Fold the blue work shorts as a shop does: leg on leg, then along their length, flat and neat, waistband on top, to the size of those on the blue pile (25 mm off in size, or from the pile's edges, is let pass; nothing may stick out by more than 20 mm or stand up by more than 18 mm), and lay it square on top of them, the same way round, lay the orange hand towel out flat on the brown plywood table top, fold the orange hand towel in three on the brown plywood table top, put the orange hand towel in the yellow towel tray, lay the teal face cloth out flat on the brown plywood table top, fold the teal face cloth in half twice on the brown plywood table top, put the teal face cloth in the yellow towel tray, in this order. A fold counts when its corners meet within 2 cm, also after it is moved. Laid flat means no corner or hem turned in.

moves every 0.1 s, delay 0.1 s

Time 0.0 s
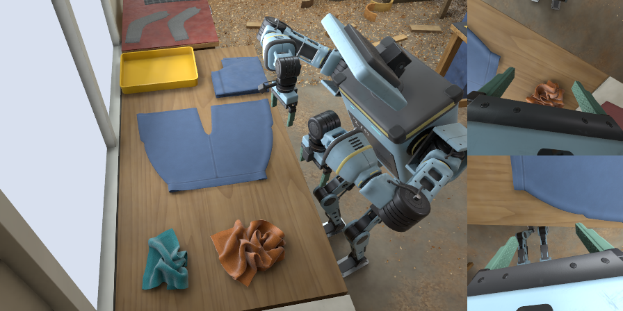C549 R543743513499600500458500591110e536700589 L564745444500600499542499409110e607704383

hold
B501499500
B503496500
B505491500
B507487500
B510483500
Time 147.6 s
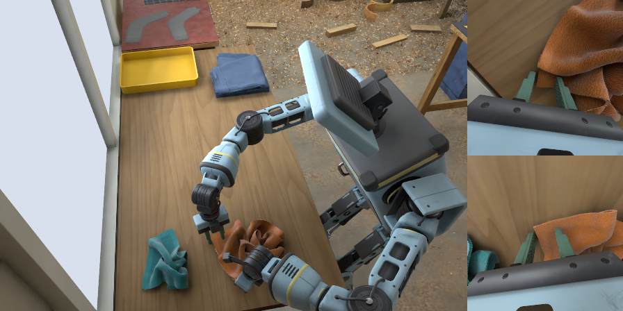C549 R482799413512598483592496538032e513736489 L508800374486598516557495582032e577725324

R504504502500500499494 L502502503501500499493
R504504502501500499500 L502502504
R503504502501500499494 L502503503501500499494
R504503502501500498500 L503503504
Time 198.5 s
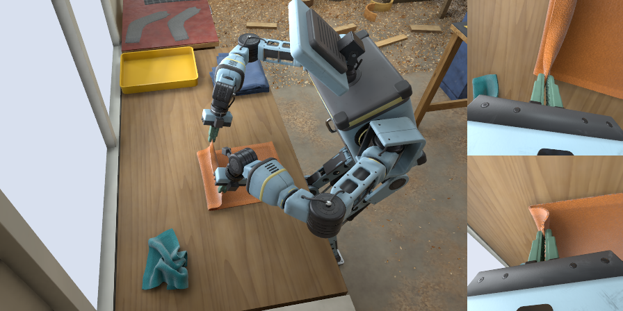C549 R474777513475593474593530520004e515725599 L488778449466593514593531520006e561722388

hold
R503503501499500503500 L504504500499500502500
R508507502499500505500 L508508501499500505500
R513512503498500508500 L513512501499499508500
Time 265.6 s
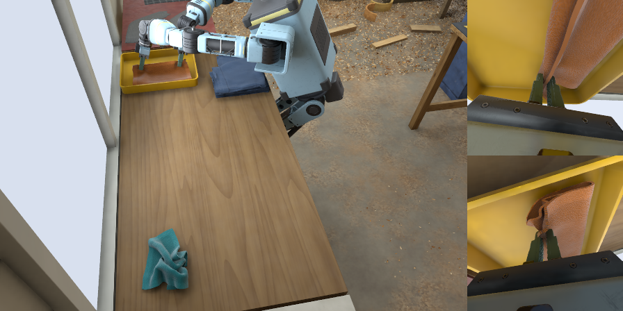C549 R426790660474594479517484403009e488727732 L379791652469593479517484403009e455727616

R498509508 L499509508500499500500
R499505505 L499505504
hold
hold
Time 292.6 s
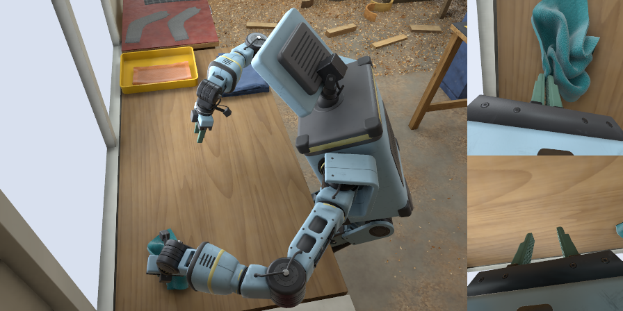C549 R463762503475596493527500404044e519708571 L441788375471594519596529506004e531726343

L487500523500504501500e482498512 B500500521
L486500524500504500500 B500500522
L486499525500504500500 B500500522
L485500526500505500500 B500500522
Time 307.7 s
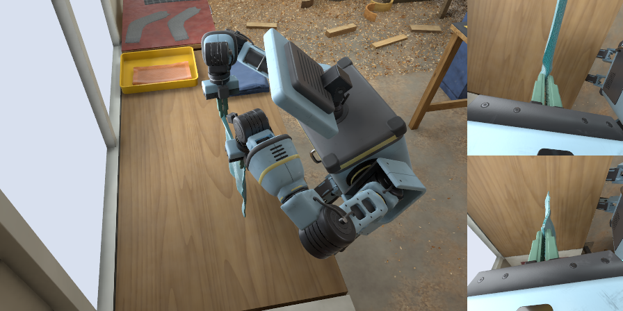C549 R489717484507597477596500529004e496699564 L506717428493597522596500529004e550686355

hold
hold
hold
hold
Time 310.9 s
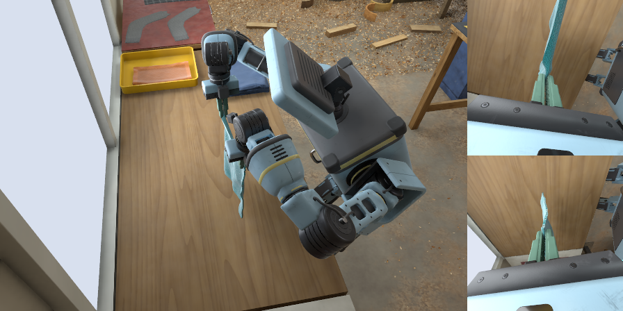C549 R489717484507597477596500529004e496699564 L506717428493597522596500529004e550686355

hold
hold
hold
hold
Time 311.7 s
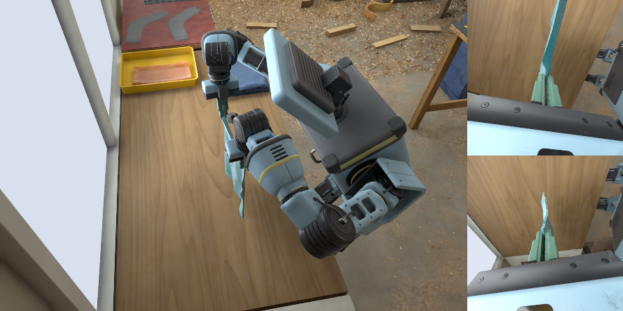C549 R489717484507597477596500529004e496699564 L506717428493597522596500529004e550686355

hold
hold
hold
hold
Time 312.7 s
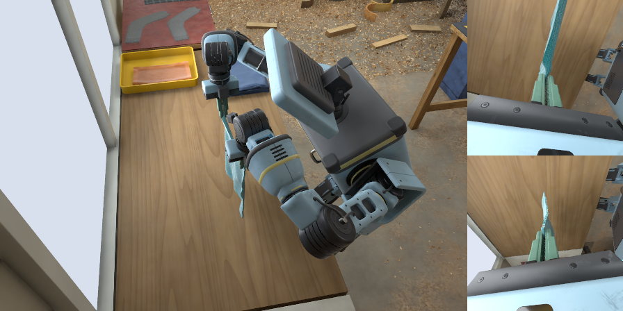C549 R489717484507597477596500529004e496699564 L506717428493597522596500529004e550686355

R509501503500499499500 L509501502500499498500
R514502504500499498500 L515503503500500498500
R517504505501500497500 L519505503501500498500
R518505505501500497500 L520506503501500497500
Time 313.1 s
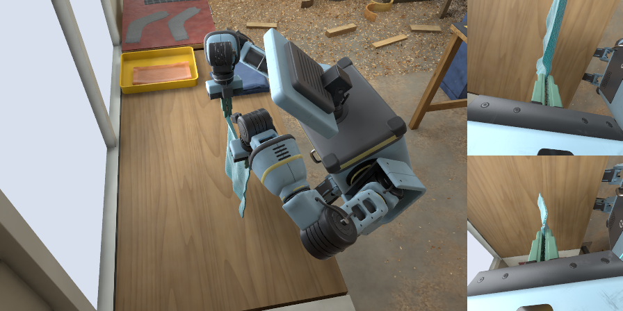C549 R494718485509597477596498529004e497700565 L510718429495598522596498529004e551686354

R518506505501500497500 L519506504501500497500
R518506505501500497500e504500507 L518506504501499497500
R518507505501500497500e504500507 L519507503500499497500
R517507504501499497500e503501506 L519508503500500497500
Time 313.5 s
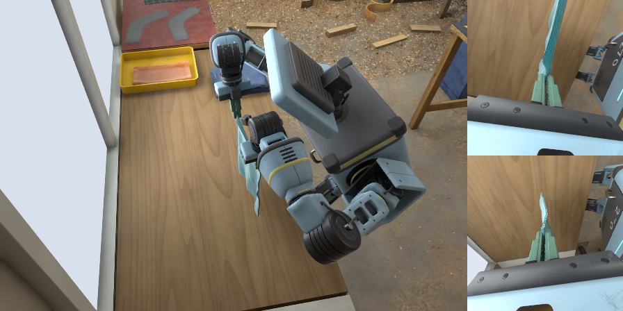C549 R502720487512597478596494529004e498700568 L519721431499597523595494529004e553687352

R517508504501499497500 L518508503501500496500
R517509505501500497500 L517509503501500496500
R517509505501500496500 L517510503501500496500e504502495
R517510504501500496500 L517511503501500496500e504502495
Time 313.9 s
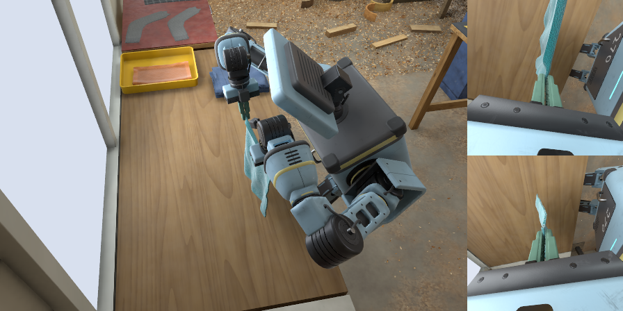C549 R509724489516597480595490529004e499701571 L526725432504597524595489529004e554688350

R516511504501500496500 L517511502501500496500
R513510503501500497500 L514509501501500497500
R509507502501500498500 L509507501501500498500
R505504502 L505504500
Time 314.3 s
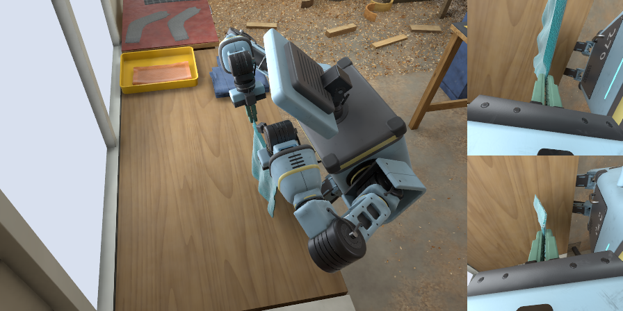C549 R516728490521596481595485529004e500703572 L533729433508596526594485529004e555689348

hold
hold
hold
hold
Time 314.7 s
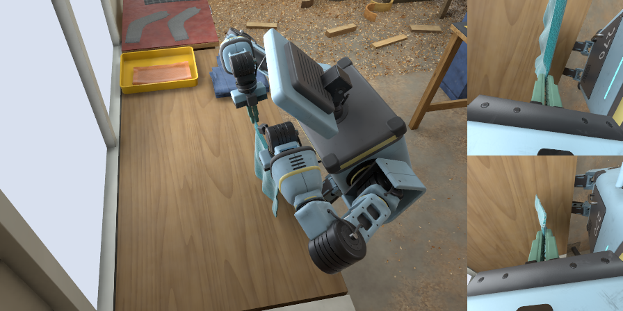C549 R517729490521596481595485529004e500703573 L534730433508596526594484529004e555690348

hold
hold
hold
hold
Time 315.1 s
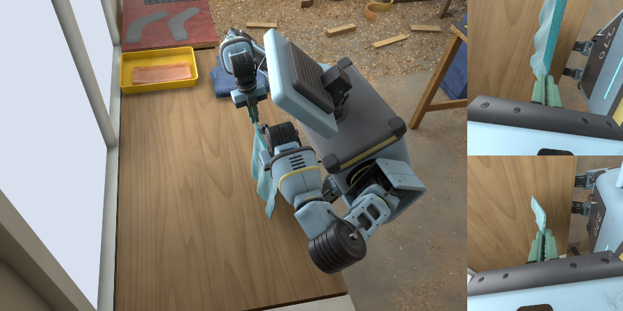C549 R517729490521596481595485529004e500704573 L534730433508596526594484529004e555690348

hold
hold
hold
hold
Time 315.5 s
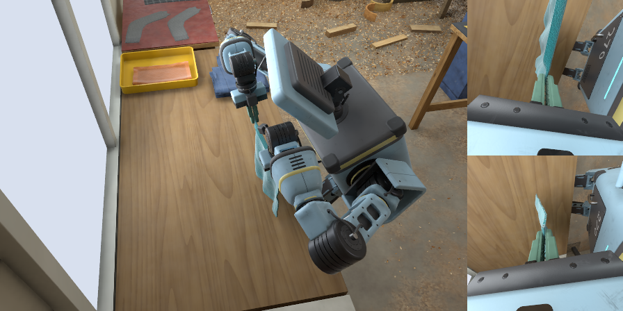C549 R517729490521596481595485529004e500704573 L534730433508596526594484529004e555690348

hold
hold
hold
hold
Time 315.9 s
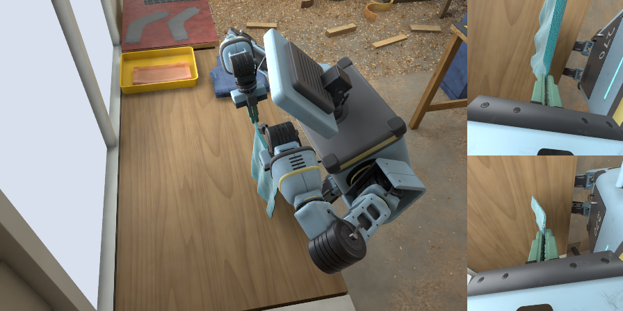C549 R517729490521596481595485529004e500704573 L534730433508596526594484529004e555690348

hold
hold
hold
hold
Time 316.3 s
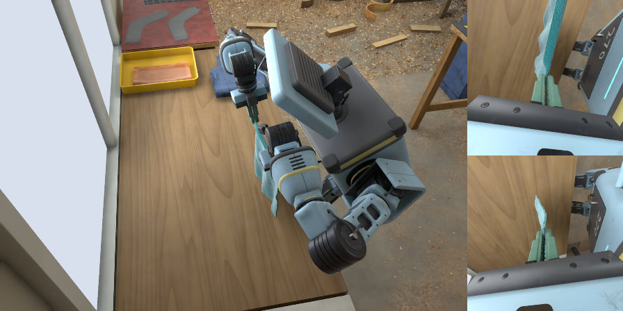C549 R517729490521596481595485529004e500704573 L534730433508596526594484529004e555690348

R496503499 L495504499500500499500
R492508497501499499500 L491509498
R486514495501499498500 L486514496500500498500
R483518493501500498500 L482518495
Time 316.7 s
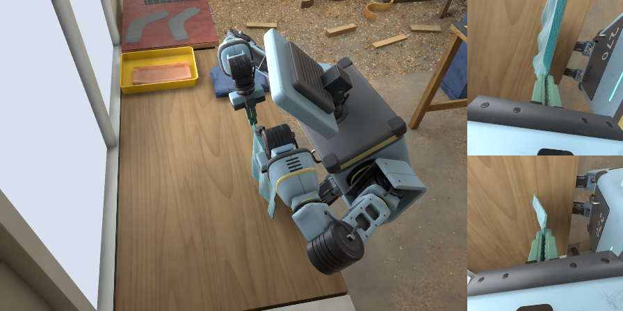C549 R514732489522596482594484529004e499704572 L532732433509596526594483529004e554691348

R482519493501500498500 L480520495500500498500
R482519494501500498500 L481520495500500498500
R482520494500500498500 L481520495501500498500
R482520494500500498500e496508496 L481519495501500498500e494511501
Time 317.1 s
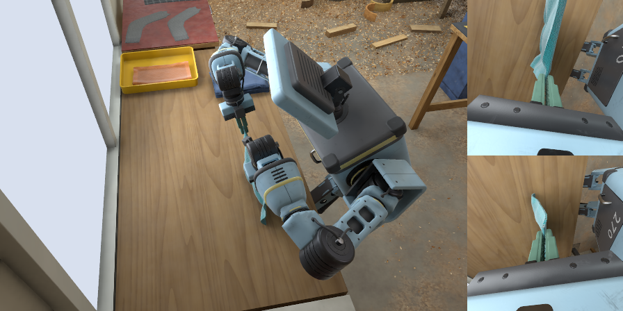C549 R506740487525595483594480529004e497709570 L523741431512596526594480529004e551697348

R482519494501500498500 L481519495e495509501
R482519494501500498500 L481520495500500498500
R482519494500500498500 L481520494501500498500
R481519494500500498500 L481519494501500498500
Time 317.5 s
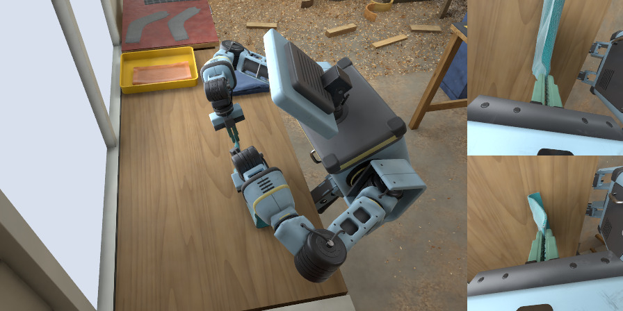C549 R499749484529594484593477529004e495713567 L515750429515595527593477528004e548702349

R481519494 L482519494501500498500
R482520495501500498500 L482519494500500498500
R482520495 L482519494500500498500
R481519494501500498500 L481519494501500498500
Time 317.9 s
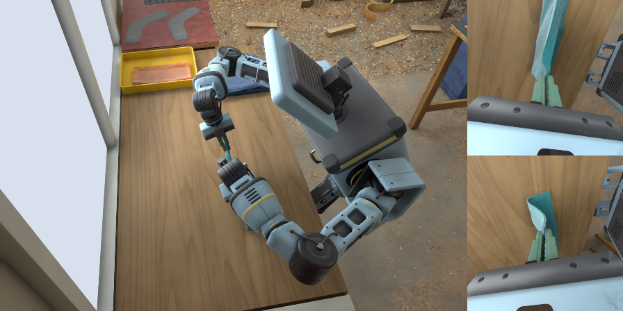C549 R490757482531594485592474529004e493718564 L507758426518594528592474528004e545708350

R481519494500501498500 L481520494501500498500
R481519494500501498500 L481519494
R481520495501500498500e495505488 L481519495500500498500
R482519495501500498500 L481519495501500498500
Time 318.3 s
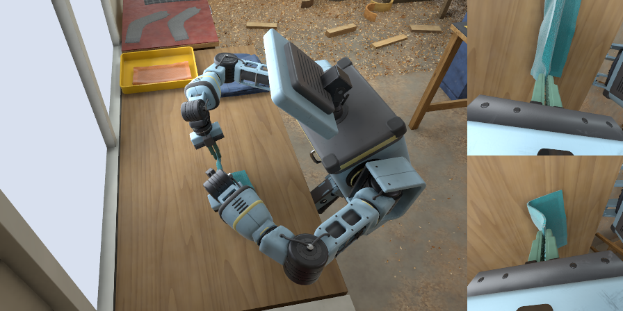C549 R482766479534593485592471528004e490723560 L499766423521593529592471527004e542714352

R481518494501500498500 L481519494501500498500e493507508
R481519494 L481519494500499498500e493507509
R481519494500500499500 L481518494500499498500
R481520494500500498500 L482520494501500498500
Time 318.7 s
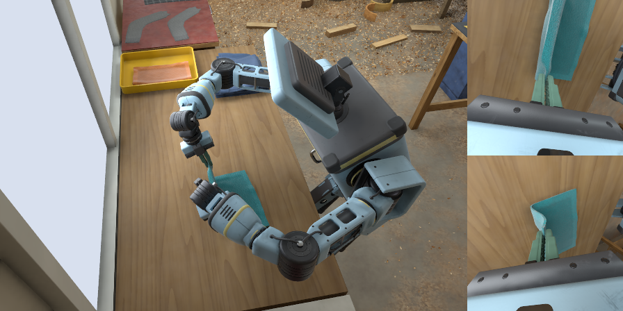C549 R474774477537592486591468528004e488725554 L490774421523592530591468528004e538718356

R481519494501500498500 L481519494501500498500
R481519494501500498500 L481519494500500498500
R481518494501500498500 L481518495500500498500
R482519495501500498500 L481519495501500498500
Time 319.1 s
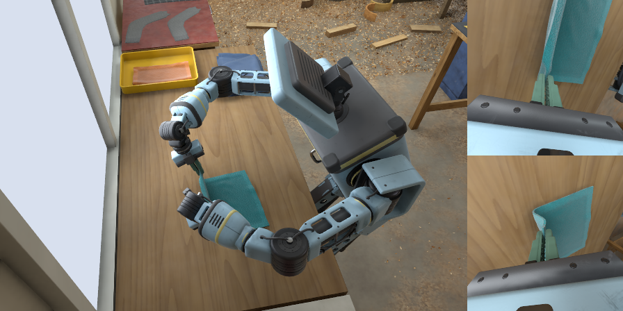C549 R465782474540591487589465527004e486729546 L482783418527591531590465527004e534724362

R481519494500500498500 L481519494501500498500
R481519494500500498500 L481519494500500498500
R481519494501500498500 L481519495500500498500
R482519495501500498500 L483519495501500498500
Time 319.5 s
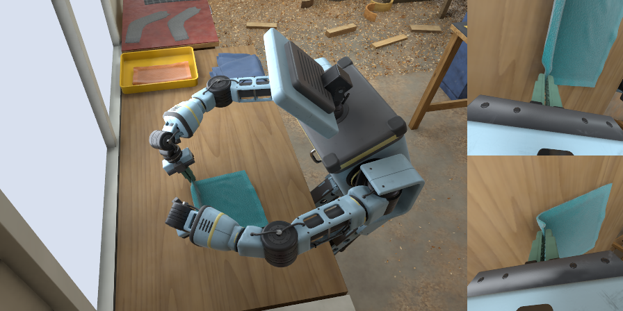C549 R457790472543589488588461527004e485733536 L473791416530590532588462527004e529729371

R486516495501500498500 L486515496501500498500
R490511497 L490511497
R495505499 L495505498
hold
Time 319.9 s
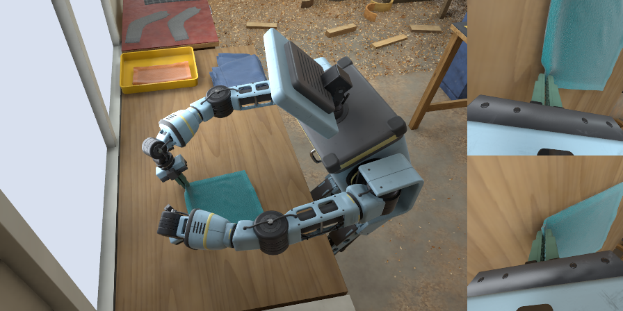C549 R451796470545589489587459527004e485737525 L468797414532589533587459526004e525734382

L500500500
L500500500500500499500
hold
hold
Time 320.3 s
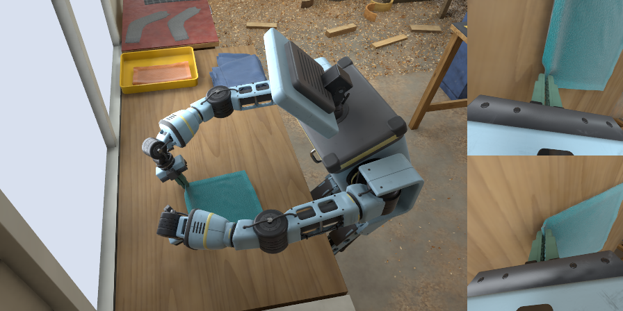C549 R451797470545589489587459527004e485737525 L468797414532589533587459526004e525734383

hold
R497499499499501503510 L498500500499500504510
R495499498498501507520 L496499500498500508520
R494499498497500508500 L495499499498500509500
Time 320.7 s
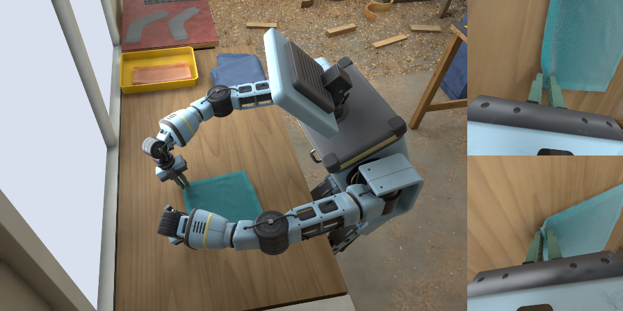C549 R450796470542590487589463526017e485737526 L467797414528591532589463527019e525734382

R494499498497500509510 L494500499498499509510
R494499498497500509500 L494500498497499509500
R495499498497500509510 L495499498497500509510
R495500498497500509500 L495500498497500509500
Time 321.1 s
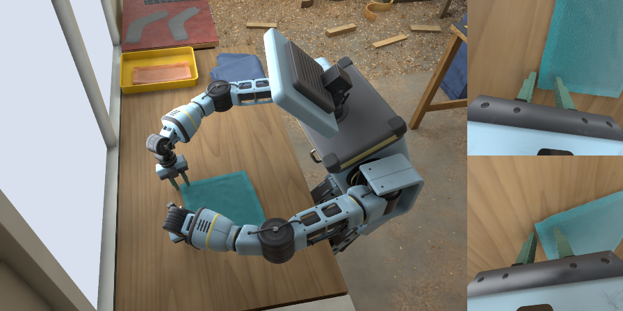C549 R448796469529594484593476528041e485735532 L465797413515595528593477528041e528732374

R496500499498500508500 L495500498498500508500
R497500500 L497500499499500505500
R499500500499500501500
R500501499
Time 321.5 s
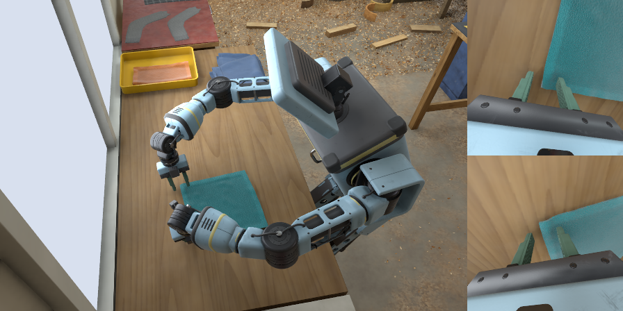C549 R446796468521596481595485528044e485735536 L463797413506597525595486529044e530730370

hold
R500500500
hold
R498500500500500501500 L498500500500500501500
R494500499499500504500 L494500499499500503500
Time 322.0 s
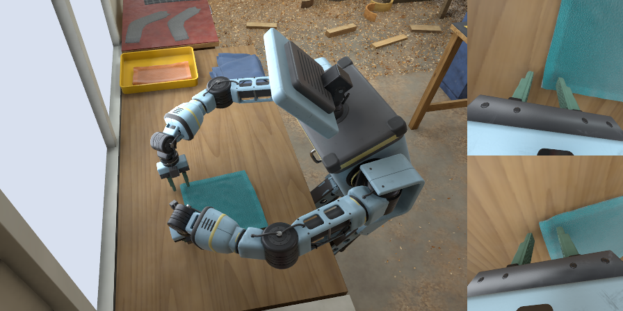C549 R446796468520596481595486529044e485735536 L463797413506597525595486529044e530730370

R491499498499500506500 L491499497498500505500
R490498497498500507500 L489498496498501507500
R492496497498500507500 L491496497498501506500
R495494499 L495493498499500503500
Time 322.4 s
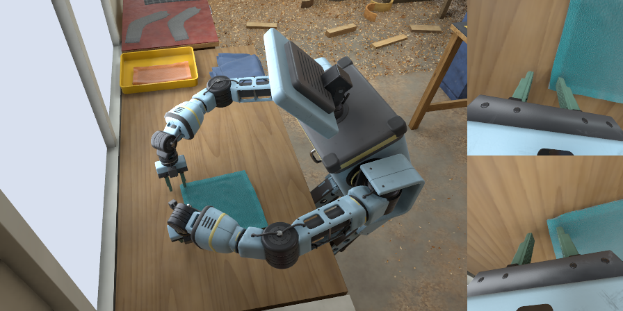C549 R442796467512597478596495529044e485734537 L459797412498597523596495528044e530730370

R498491500 L498490499
R499488499 L500488500
R500486499 L500487500
R500488500 L500488500
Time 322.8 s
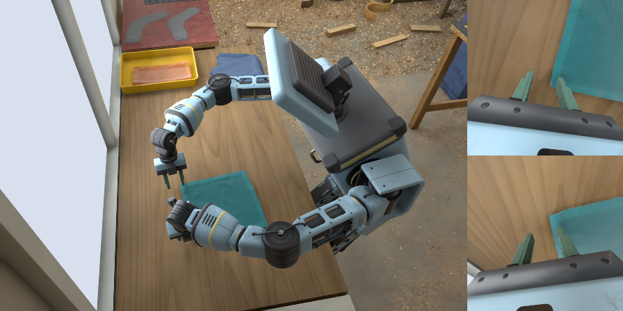C549 R441791467510597478596497529044e485732538 L458792411497597523596496529044e530727369

R500493500 L500492500
R500497500
hold
hold
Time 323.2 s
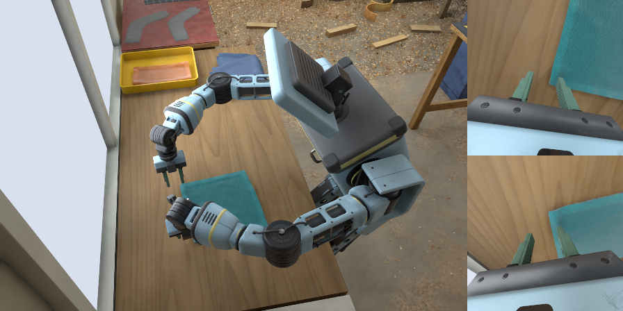C549 R442788467510597478596497529044e485731538 L458789411497597523596496529044e530726369

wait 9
R503502501 L503502500
R507505502501500500500 L507505500
R510509504502501500500 L510509500499500499500
R511512504502501500500 L511511500e504500493
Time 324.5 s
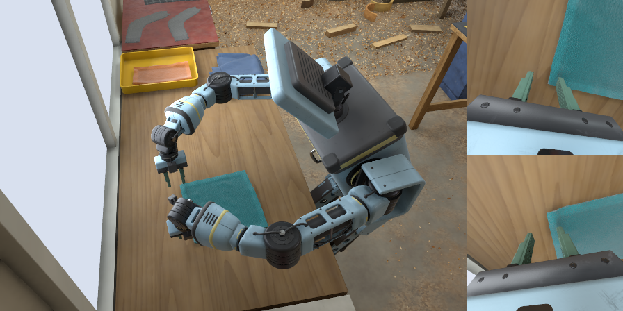C549 R443789467510597479596497529044e485731539 L460790411497597523596496528044e531726367

R509514504 L509513500499500499500
R507515503501500499500e501503503 L507514500
R504512502 L505513501
R502509502 L503510500
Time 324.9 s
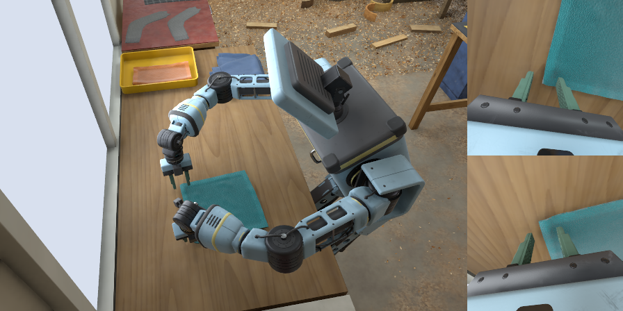C549 R447795469510598481596496528044e486733542 L464796412498598521596496528044e532727365

R501506501 L502505500
hold
L500500500
hold
